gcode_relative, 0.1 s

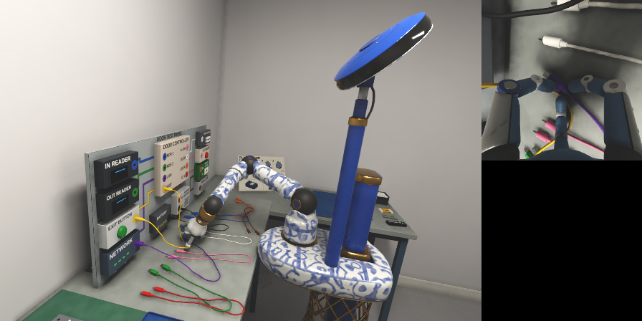R 555 82 8, 50 -15 -85, -82 23 -52, 22, tips 0 -20 133, 17 10 133, -16 8 132. Base. Camera 137 1055 663, 19 -95 -24, -97 -22 8

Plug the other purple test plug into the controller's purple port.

G91 G1 X0.0 Y0.0 Z0.0 A0.0 B0.0 C0.0 S13.1
M100 (thumb) 0.0 1.2 0.4
M100 (index) -1.0 -0.5 0.5
M100 (middle) 1.3 -0.5 0.1
